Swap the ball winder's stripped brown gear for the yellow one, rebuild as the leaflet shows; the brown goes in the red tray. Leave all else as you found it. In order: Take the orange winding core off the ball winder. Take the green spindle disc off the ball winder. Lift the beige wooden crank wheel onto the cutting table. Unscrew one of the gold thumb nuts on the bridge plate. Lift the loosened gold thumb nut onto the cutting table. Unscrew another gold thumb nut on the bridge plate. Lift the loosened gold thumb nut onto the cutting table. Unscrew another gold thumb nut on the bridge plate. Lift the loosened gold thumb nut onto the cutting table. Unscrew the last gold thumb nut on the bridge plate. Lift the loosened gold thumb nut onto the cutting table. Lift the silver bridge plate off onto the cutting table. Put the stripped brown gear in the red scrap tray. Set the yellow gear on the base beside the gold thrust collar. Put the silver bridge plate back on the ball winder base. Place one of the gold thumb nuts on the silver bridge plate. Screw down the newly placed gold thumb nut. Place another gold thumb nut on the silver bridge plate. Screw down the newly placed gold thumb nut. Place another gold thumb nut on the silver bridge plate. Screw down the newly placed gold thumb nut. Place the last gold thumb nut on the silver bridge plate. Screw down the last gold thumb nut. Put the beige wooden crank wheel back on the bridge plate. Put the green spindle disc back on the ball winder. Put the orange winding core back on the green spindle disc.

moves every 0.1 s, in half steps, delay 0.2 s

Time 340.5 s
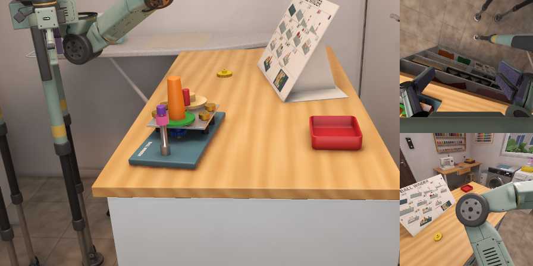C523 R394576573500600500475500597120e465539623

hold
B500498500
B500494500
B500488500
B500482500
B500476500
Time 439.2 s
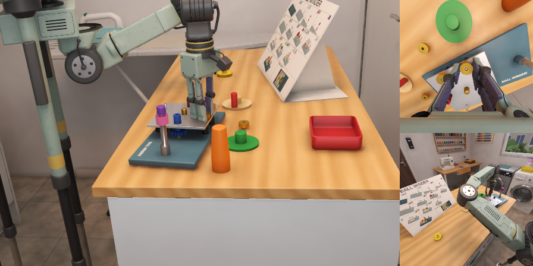C523 R497599511500600500441500419026e491550601

R503500500500380500500e501502498
R503500500500378500500e497492500
R503500500500378500500e500500500
R503500500501388498510e498498499
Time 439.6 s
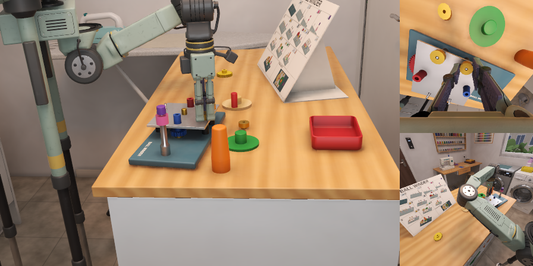C523 R497599511500600500526500403026e491550601

R503500500501432498507
R502500501500476500500
hold
R500500500500508500500
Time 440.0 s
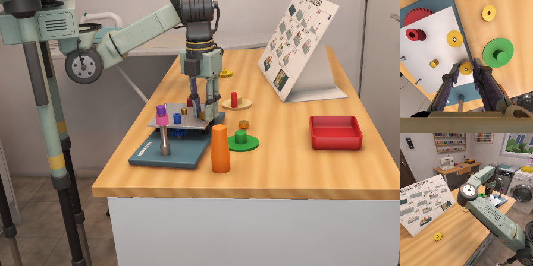C523 R498599511500600500585500447031e491549601

R498500499500550500500
R498500499500594500500
R500500500500616500500
R500500500500620500500
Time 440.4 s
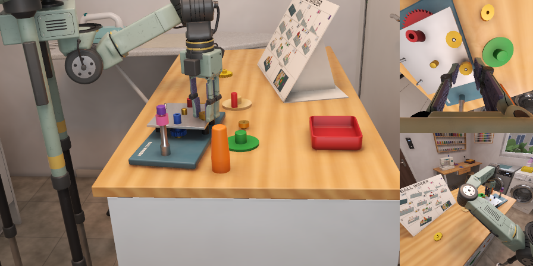C523 R498599511500600500577500436033e491550601

R500500500500620500500e515538492
R500500500501622498500
R500502500501618498500e501506498
R500500500500620500500
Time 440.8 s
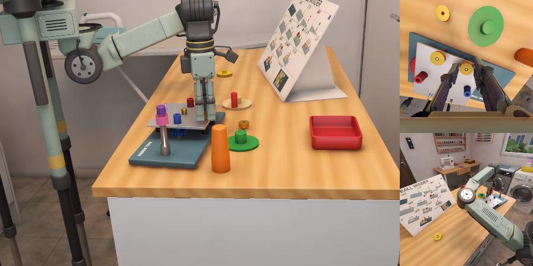C523 R498598511500600500500500400033e494557600

R502498501500622500500e500500500
R501500498500620500500e499494502
R500502500500620500500
R500500500500618500500e497494503
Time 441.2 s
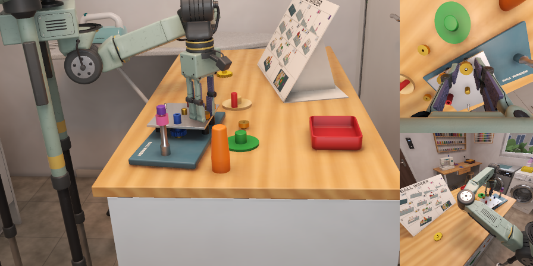C523 R498598511500600500422500437033e495559599

R500500500500622500500
R500498500500620500500e499496502
R500500500500622500500e499496502
R502500501500620500500
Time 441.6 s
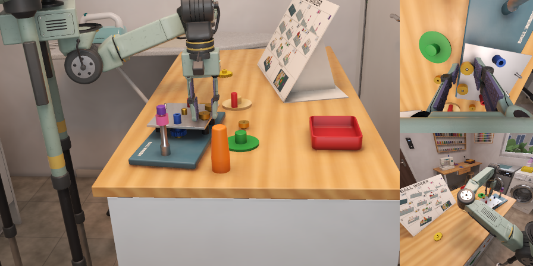C523 R498598511500600500402500520033e495558599

R500500500500622500500e499498502
R500502500500620500500
R500500500500622500500e500498500
R500500500500620500500e499496502
